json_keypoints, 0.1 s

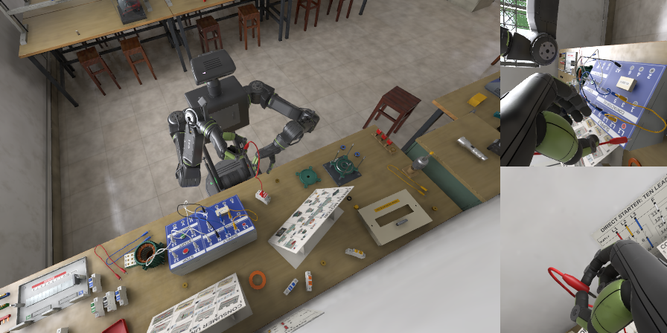R 509 -60 1406, 55 80 -23, 83 -56 1, 0, tips 18 36 106, 19 56 107, 7 45 62, -10 43 56, -22 42 51. L 472 20 1146, 48 -35 -81, 59 81 -1, 25, tips 15 -27 124, 21 -67 125, 4 -67 126, -13 -68 122, -27 -70 109. Base. Camera 901 -230 2018, -47 20 -86, 46 89 -4
{"right": {"points": [442.5, -155.7, 1433.8, 500.3, -53.9, 1405.7, 516.8, -65.2, 1405.8], "thumb": [18.4, 35.5, 106.4], "index": [19.5, 56.1, 107.1], "middle": [6.7, 45.0, 62.5], "ring": [-10.2, 42.8, 55.7], "little": [-21.9, 41.8, 51.1]}, "left": {"points": [414.6, 62.0, 1242.9, 485.0, 37.8, 1146.1, 458.4, 1.4, 1146.3], "thumb": [14.6, -26.8, 124.2], "index": [20.7, -66.7, 125.1], "middle": [4.1, -66.8, 125.5], "ring": [-12.7, -67.6, 121.9], "little": [-27.5, -69.6, 109.3]}, "base": [0.0, 0.0, 0.000]}

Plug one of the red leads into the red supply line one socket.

{"right": {"points": [442.3, -155.7, 1433.7, 500.1, -53.9, 1405.7, 516.6, -65.2, 1405.8], "thumb": [20.0, 45.4, 101.6], "index": [20.6, 46.8, 101.9], "middle": [6.6, 45.0, 62.9], "ring": [-10.3, 43.0, 55.3], "little": [-21.3, 41.1, 51.4]}, "left": {"points": [428.5, 52.1, 1197.8, 504.8, 27.0, 1105.9, 478.3, -9.3, 1104.8], "thumb": [14.5, -26.3, 124.1], "index": [20.6, -67.2, 124.8], "middle": [4.1, -67.3, 125.2], "ring": [-12.7, -66.9, 121.8], "little": [-27.9, -69.8, 109.6]}}
